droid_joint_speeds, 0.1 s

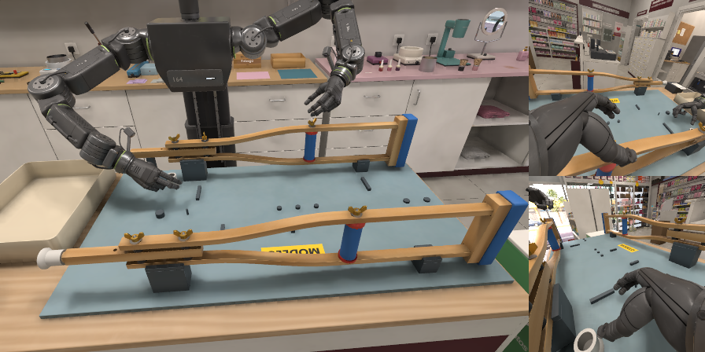R joints 66 45 -89 91 124 -38 -9, 481 -55 72, -47 52 -71, 75 66 -1, 60, tips 12 3 105, 20 75 106, 6 75 105, -8 34 55, -18 33 50. L joints 23 119 -50 116 5 36 142, 389 364 242, 0 -76 -65, -100 -1 2, 61, tips 13 -2 104, 20 -76 106, 5 -76 105, -9 -34 55, -18 -32 50. Torso joints 790. Base. Camera 1206 176 551, -83 5 -55, 7 100 -1

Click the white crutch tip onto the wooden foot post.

[-0.04, 0.09, 0.05, 0.11, 0.07, -0.10, -0.11, 0.28, 0.000, 0.015, 0.000, 0.001, -0.014, 0.001, 0.000, -0.020, 0.000, 0.000, 0.000, 0.000, 0.000, 0.000, 0.000, 0.00, 0.00, 0.00, 0.00, 0.00, 0.00, 0.00, 0.24, 0.000, 0.000, 0.000, 0.000, 0.000, 0.000, 0.000, 0.000, 0.000, 0.000, 0.000, 0.000, 0.000, 0.000, 0.000, 0.000, 0.000, 0.000, 0.00]
